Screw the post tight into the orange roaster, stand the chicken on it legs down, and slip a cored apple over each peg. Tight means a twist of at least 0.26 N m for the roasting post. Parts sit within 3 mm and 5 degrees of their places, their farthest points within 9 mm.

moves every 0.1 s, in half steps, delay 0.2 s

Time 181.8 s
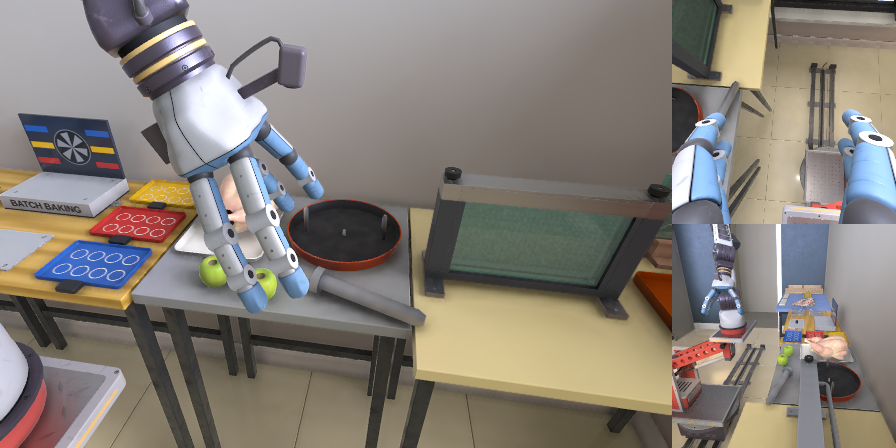C533 R491550319548588498496500400126t518426647i518574647m482574647r482426647e379454297

hold
B500496500
B500485500
B500470500
B500457499
B500447499
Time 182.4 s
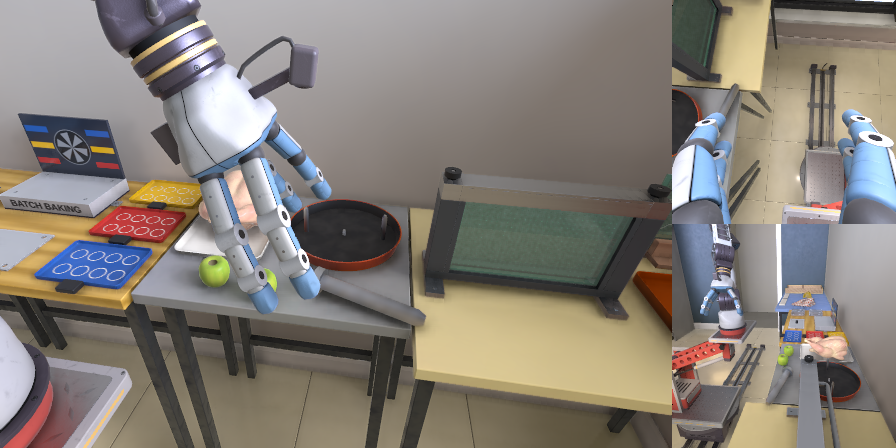C533 R494550318548588498496500400126t518426647i518574647m482574647r482426647e381454297

B500441500
B500439500
B500442500
B500448499
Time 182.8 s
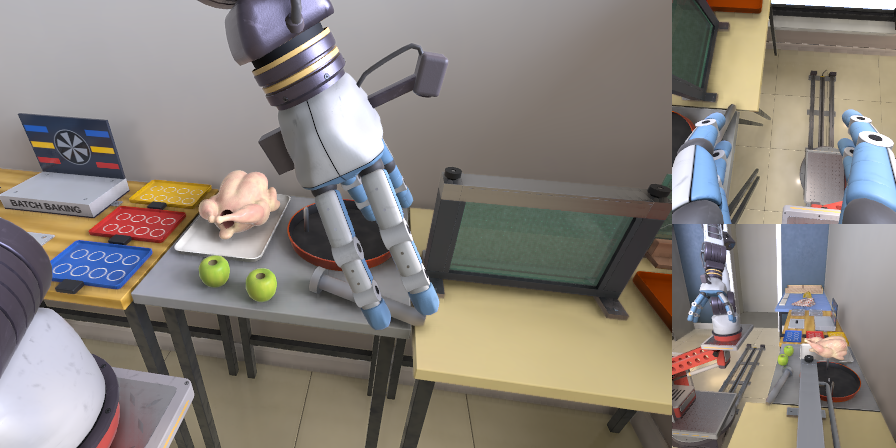C533 R517550315548588498496500400126t518426647i518574647m482574647r482426647e402454294

B500458499
B501471500
B501487500
hold
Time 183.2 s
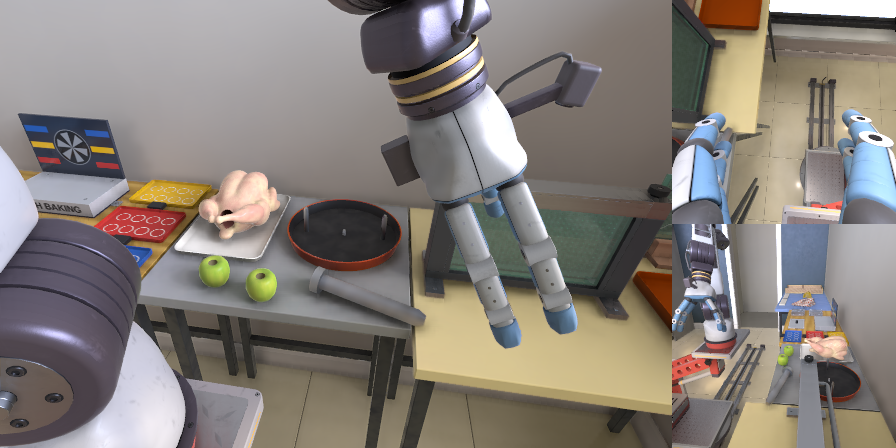C533 R539550312548588498496500400126t518426647i518574647m482574647r482426647e425454291

hold
hold
hold
hold
